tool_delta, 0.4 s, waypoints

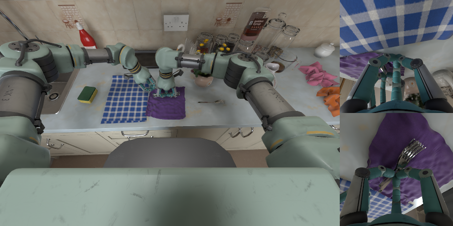R -18 559 436, 0 100 0, 9 0 -100, 3, tips 0 -13 132, 6 5 133, -7 4 133. L -103 552 486, 37 92 7, -36 8 93, 0, tips 0 5 148, 7 -4 147, -6 -2 148. Base. Head 0 60. Camera 1486, 0 87 50, 100 0 0

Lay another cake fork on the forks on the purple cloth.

R500501501500500500497t500501499i499499499m502500499 L500500500500500500557t500465472i460524459m542523454 B500500500
